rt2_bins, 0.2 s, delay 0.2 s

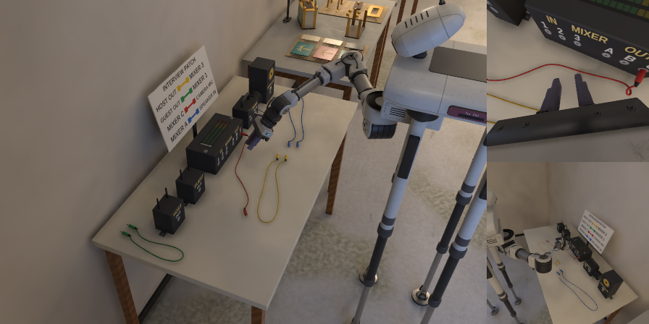R 743 46 98, 47 34 -81, 60 -80 1, 26. Base. Camera 138 1508 1361, 30 -70 -65, -92 -40 0

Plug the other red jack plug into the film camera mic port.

0 114 167 126 124 129 182 195 128 128 128
